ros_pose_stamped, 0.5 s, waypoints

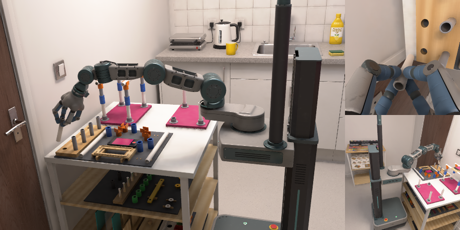R 879 183 963, 55 13 -82, -59 76 -28, 13, tips 0 -16 155, 15 0 155, 0 16 156, -18 0 156. Base. Camera -64 1465 1578, 28 -88 -38, -96 -28 -6
pose: {position: {x: 0.8792, y: 0.1831, z: 0.9628}, orientation: {x: -0.346, y: 0.890, z: -0.044, w: 0.294}}
gripper: {position: 0.0134}
thumb: {thumb_x: 0.0000, thumb_y: -0.0161, thumb_z: 0.1553}
index: {index_x: 0.0150, index_y: 0.0000, index_z: 0.1554}
middle: {middle_x: 0.0000, middle_y: 0.0163, middle_z: 0.1557}
ring: {ring_x: -0.0175, ring_y: 0.0000, ring_z: 0.1561}
base: {forward: 0.0000, left: 0.0000, turn_left: 0.000}

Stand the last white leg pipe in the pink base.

pose: {position: {x: 0.7464, y: 0.0539, z: 1.0393}, orientation: {x: -0.325, y: 0.920, z: -0.031, w: 0.218}}
gripper: {position: 0.0001}
thumb: {thumb_x: 0.0000, thumb_y: 0.0004, thumb_z: 0.1461}
index: {index_x: -0.0123, index_y: 0.0000, index_z: 0.1379}
middle: {middle_x: -0.0010, middle_y: -0.0107, middle_z: 0.1377}
ring: {ring_x: 0.0126, ring_y: 0.0000, ring_z: 0.1359}
